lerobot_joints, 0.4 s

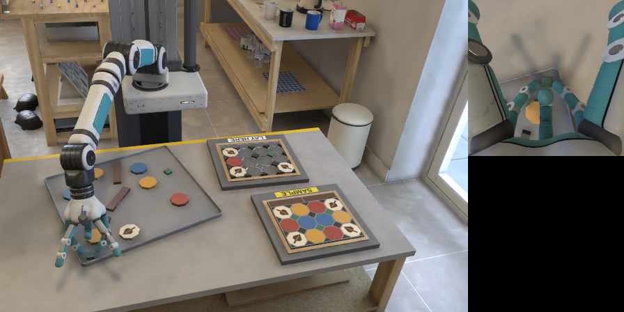R joints 21 60 50 12 47 115, 831 -261 38, 40 0 -92, -73 -60 -32, 90, tips 0 -119 127, 111 -36 130, 12 17 147, 12 -17 93, -19 -6 147. Torso joints 511. Base. Camera 1738 -170 969, -78 25 -58, 27 96 6
{"j1.pos": 21.4, "j2.pos": 60.4, "j3.pos": 50.5, "j4.pos": 11.9, "j5.pos": 47.5, "j6.pos": 115.4, "grip.pos": 57, "thumb_x.pos": 0.0, "thumb_y.pos": -118.7, "thumb_z.pos": 127.1, "index_x.pos": 111.3, "index_y.pos": -35.8, "index_z.pos": 129.5, "middle_x.pos": 11.9, "middle_y.pos": 16.7, "middle_z.pos": 147.1, "ring_x.pos": 11.9, "ring_y.pos": -16.7, "ring_z.pos": 93.3, "little_x.pos": -19.2, "little_y.pos": -6.5, "little_z.pos": 147.2, "t1.pos": 510.9, "forward.pos": 0.0, "left.pos": 0.0, "turn_left.pos": 0.0}

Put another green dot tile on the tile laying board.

{"j1.pos": 21.3, "j2.pos": 60.9, "j3.pos": 50.8, "j4.pos": 11.8, "j5.pos": 46.6, "j6.pos": 115.7, "grip.pos": 58, "thumb_x.pos": 0.0, "thumb_y.pos": -118.4, "thumb_z.pos": 127.3, "index_x.pos": 111.6, "index_y.pos": -35.9, "index_z.pos": 129.2, "middle_x.pos": 12.1, "middle_y.pos": 17.0, "middle_z.pos": 147.8, "ring_x.pos": 11.8, "ring_y.pos": -16.7, "ring_z.pos": 93.3, "little_x.pos": -19.0, "little_y.pos": -5.9, "little_z.pos": 147.3, "t1.pos": 510.9, "forward.pos": 0.0, "left.pos": 0.1, "turn_left.pos": 0.0}
